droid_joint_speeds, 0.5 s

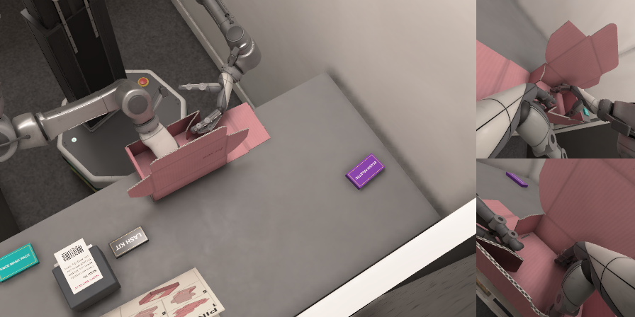R joints 21 36 -68 114 -4 -82 83, 487 -130 869, -2 0 -100, 99 -11 -2, 101, tips 9 -7 134, 25 109 135, 7 111 135, -11 110 131. L joints 1 13 -18 101 84 -67 30, 433 0 927, -49 -87 -5, -83 44 35, 104, tips 9 10 133, 25 -113 134, 6 -112 135, -12 -114 131. Torso joints 894. Base. Camera 951 -451 2170, -23 32 -92, 73 68 5

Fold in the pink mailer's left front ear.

[0.00, 0.00, 0.00, 0.00, 0.00, 0.00, 0.00, 0.00, 0.000, 0.000, 0.000, 0.000, 0.000, 0.000, 0.000, -0.003, 0.002, 0.000, 0.000, 0.000, 0.10, 0.06, 0.13, -0.12, 0.10, -0.08, -0.03, 0.00, 0.000, 0.000, 0.000, 0.000, 0.000, 0.000, 0.000, 0.000, 0.000, 0.002, 0.001, 0.000, -0.001, 0.000, 0.000, 0.000]
